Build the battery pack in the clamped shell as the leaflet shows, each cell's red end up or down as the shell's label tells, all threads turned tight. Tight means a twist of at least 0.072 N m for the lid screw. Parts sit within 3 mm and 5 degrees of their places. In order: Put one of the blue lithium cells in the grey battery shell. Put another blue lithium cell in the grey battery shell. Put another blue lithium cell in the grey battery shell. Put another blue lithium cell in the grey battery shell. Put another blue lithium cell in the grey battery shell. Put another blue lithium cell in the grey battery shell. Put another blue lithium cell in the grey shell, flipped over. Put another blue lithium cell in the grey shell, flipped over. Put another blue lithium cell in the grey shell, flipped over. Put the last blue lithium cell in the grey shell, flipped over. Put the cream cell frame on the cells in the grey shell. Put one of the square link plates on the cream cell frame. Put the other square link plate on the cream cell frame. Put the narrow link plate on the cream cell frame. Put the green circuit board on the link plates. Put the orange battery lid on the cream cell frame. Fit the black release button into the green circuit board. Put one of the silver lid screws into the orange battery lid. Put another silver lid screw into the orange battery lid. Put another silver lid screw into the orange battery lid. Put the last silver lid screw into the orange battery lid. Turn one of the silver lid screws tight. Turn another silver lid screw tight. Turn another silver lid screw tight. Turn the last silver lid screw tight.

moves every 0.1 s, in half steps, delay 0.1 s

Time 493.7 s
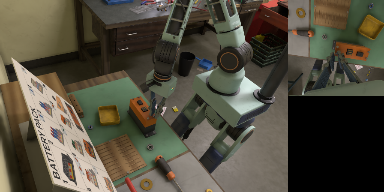C542 R528668416500600501416499554014e555544479

R502512499
hold
hold
R502502499499508498500
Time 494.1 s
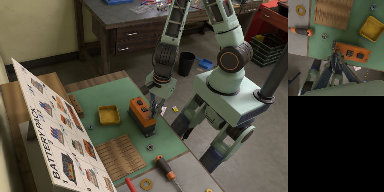C542 R528670416500600501415499553008e553545480

R502502499499550498500
R502502499500594500500
R502502499500614500500
R502502499500618500500
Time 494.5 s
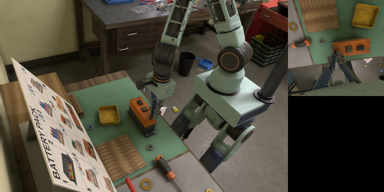C542 R528670416500600501457499590008e558540473

R503502498500622500500
R503502498502620499500
R503502498502620499500
R502502499500618500500
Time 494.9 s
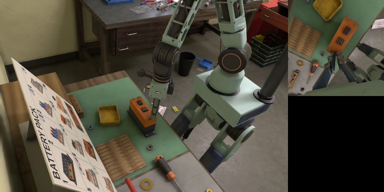C542 R528670416500600501544499590008e564534462

R502502499500618500500
R501502497500622500500
R502502496500622500500
R501502497500620500500
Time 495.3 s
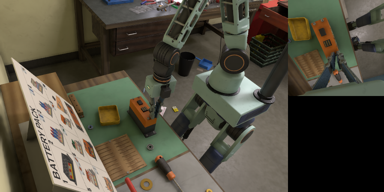C542 R528670416500600501598500522008e569532453

R501502497500618500500
R501502497500620500500e508498483
R501502497498620501500
R502502499498622501500
